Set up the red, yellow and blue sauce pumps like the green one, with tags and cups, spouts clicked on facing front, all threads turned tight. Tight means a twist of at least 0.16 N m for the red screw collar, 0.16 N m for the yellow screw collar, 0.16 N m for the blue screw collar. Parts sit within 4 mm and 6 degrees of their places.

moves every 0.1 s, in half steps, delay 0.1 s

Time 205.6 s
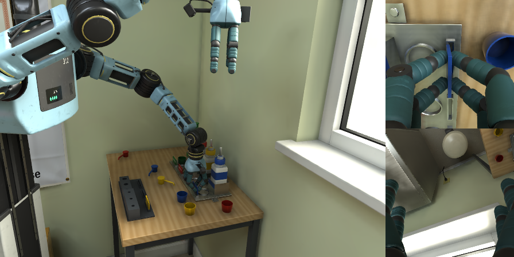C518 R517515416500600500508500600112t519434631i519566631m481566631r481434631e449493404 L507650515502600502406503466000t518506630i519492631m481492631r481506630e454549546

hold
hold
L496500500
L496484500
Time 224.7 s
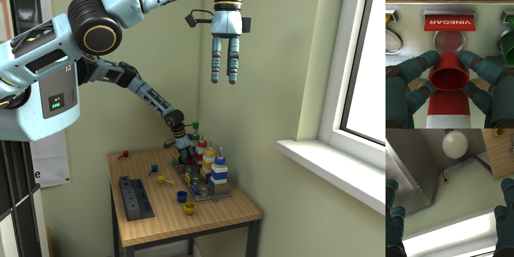C518 R518520417500600500508500600112t519434631i519566631m481566631r481434631e449497403 L499642566531595511466500594021t519518630i519481631m481480630r481519630e422545577

L498516499499500502500
L498534499497500505500
L498548499498500508500
L498550499498500508500
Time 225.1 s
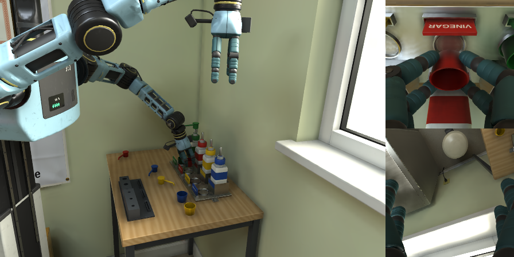C518 R518520417500600500508500600112t519434631i519566631m481566631r481434631e449497403 L499646566528595510466500594021t519518630i519481631m481480630r481519630e424547575

L498542499
L496530498
R493500496 L496518498
L496506498
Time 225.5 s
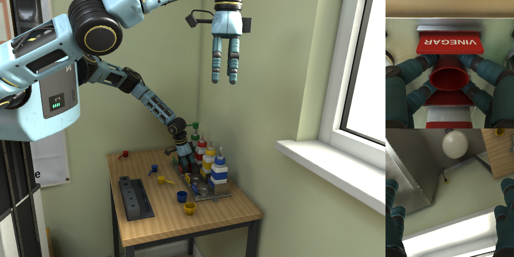C518 R518520417500600500508500600112t519434631i519566631m481566631r481434631e449497403 L500652566526596510467500594021t519518630i519481630m481481630r481519630e427551573

hold
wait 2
Lt500497499i500505498m500505498r500494498
Lt500500501i500500501m500499500r500499500
Lt500502500i500498500m500498500r500502500
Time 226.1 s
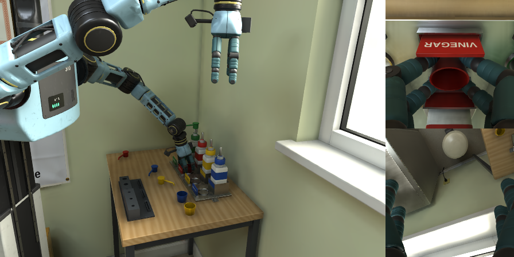C518 R518520417500600500508500600112t519434631i519566631m481566631r481434631e449497403 L499652566526596510467500594021t519518630i519481630m481480630r481519630e427551573

Lt500504500i500496500m500496500r500504500
Lt500508500i500493500m500494500r500507500
Lt500509500i500492500m500493500r500508500
Lt500505501i500494501m500496501r500506501
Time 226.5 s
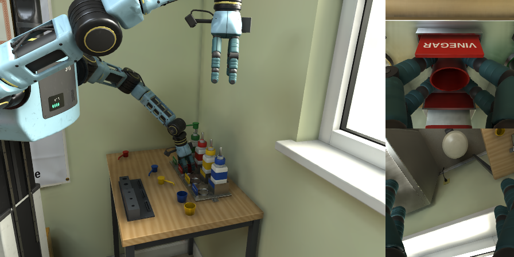C518 R518520417500600500508500600112t519434631i519566631m481566631r481434631e449497403 L499653566526596510467500594031t519524630i519476630m481475630r481524631e427551573

Li500497501r500503501
L496486498
L496466498
L497444485500502500500t500502500i500499500m500499500r500501500
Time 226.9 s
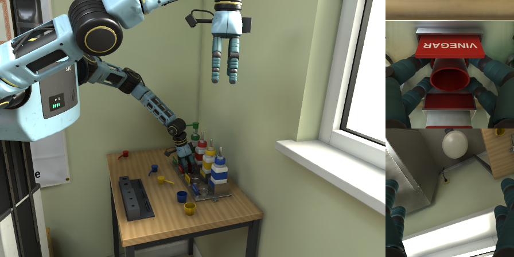C518 R518520417500600500508500600112t519434631i519566631m481566631r481434631e449497403 L499652566526596510467500594039t519527631i519472631m481472631r481528631e426550573

L495426461500506500500
L493426428499510502500
L490438395498514504500m500499500e505480503
L487458371498516504500
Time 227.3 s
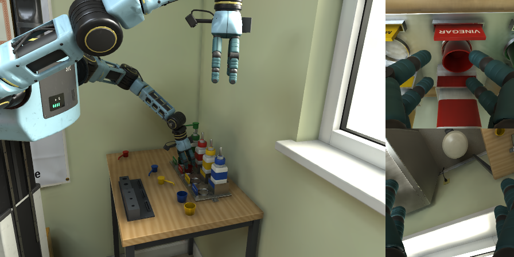C518 R518520417500600500508500600112t519434631i519566631m481566631r481434631e449497403 L499641559526596509470500595042t519529631i519471631m481472631r481529631e424545576

L486474355498518504500
L486488350498520504500
L486498350500520504500
L485510352500520504500
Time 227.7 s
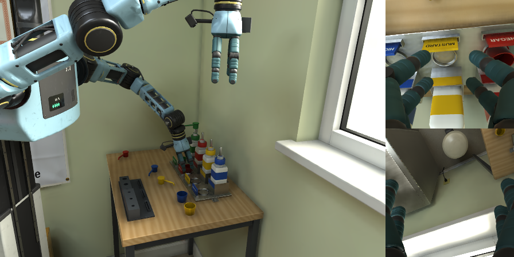C518 R518520417500600500508500600112t519434631i519566631m481566631r481434631e449497404 L497637537525597506480500598042t519529631i519471631m481471631r481529631e430548572

L485520352498518504500e562540447
Re502504501 L485526366498516504500
L488526385498514504500
L491520418499510502500
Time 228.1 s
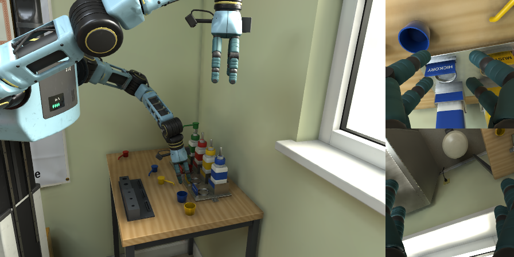C518 R518520417500600500508500600112t519434631i519566631m481566631r481434631e449498404 L495641513523597503490500599042t519529631i519471631m481471631r481529631e439554564

L493512453
hold
hold
hold
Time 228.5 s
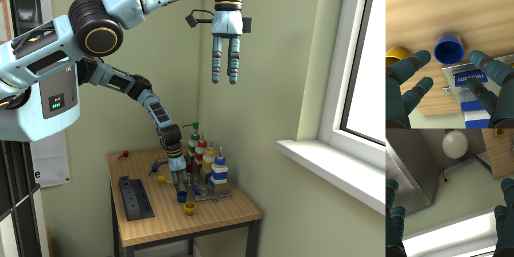C518 R518520417500600500508500600112t519434631i519566631m481566631r481434631e449497404 L494643505523597502493500600042t519529631i519471631m481471631r481529631e441556561

hold
L496522498
L495544497
L495560497
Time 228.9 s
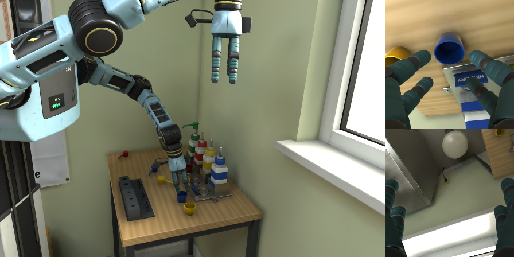C518 R518520417500600500508500600112t519434631i519566631m481566631r481434631e449497404 L494644505523597502493500600042t519529631i519471631m481471631r481529631e441558560

L495558497500502500500t500495500i500506500m500505500r500494500
L496542498
L496524498t500495500m500505500
Lt500494500i500506500m500505500r500494500
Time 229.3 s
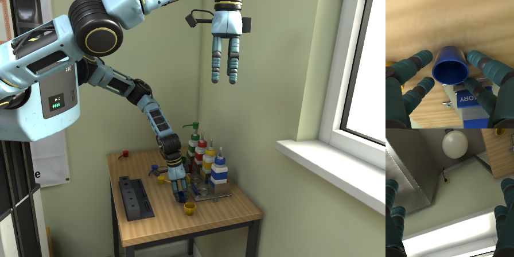C518 R518520417500600500508500600112t519434631i519566631m481566631r481434631e449497404 L494653505522597501494500600034t519525631i519475631m481475631r481525631e442561557

L498502499t500495500m500505500
Lt500497499i500506499m500505499r500494499
Lt500494498i500510497m500510497r500490497
Lt500499500i500502500m500502500r500498500
